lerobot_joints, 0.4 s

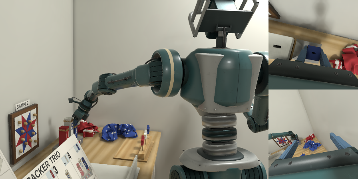R joints 26 19 2 101 80 -62 142, 572 -164 367, 61 79 -7, 78 -62 -10, 110. L joints 73 34 -102 29 -111 56 77, 619 538 100, 20 48 -85, 92 -38 0, 38. Torso joints 494. Base. Camera -960 571 582, 96 -23 -17, -23 -97 3
{"right_j1.pos": 25.8, "right_j2.pos": 18.9, "right_j3.pos": 1.9, "right_j4.pos": 101.5, "right_j5.pos": 80.0, "right_j6.pos": -61.9, "right_j7.pos": 142.2, "right_grip.pos": 100, "left_j1.pos": 73.1, "left_j2.pos": 34.5, "left_j3.pos": -101.9, "left_j4.pos": 29.0, "left_j5.pos": -111.1, "left_j6.pos": 56.1, "left_j7.pos": 77.3, "left_grip.pos": 34, "t1.pos": 493.9, "forward.pos": 0.0, "left.pos": 0.0, "turn_left.pos": 0.0}

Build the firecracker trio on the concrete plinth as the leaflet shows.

{"right_j1.pos": 25.9, "right_j2.pos": 18.9, "right_j3.pos": 1.9, "right_j4.pos": 101.4, "right_j5.pos": 80.0, "right_j6.pos": -61.9, "right_j7.pos": 142.2, "right_grip.pos": 100, "left_j1.pos": 73.4, "left_j2.pos": 34.8, "left_j3.pos": -102.0, "left_j4.pos": 30.0, "left_j5.pos": -111.2, "left_j6.pos": 56.6, "left_j7.pos": 77.6, "left_grip.pos": 26, "t1.pos": 493.4, "forward.pos": 0.1, "left.pos": 0.1, "turn_left.pos": 0.0}
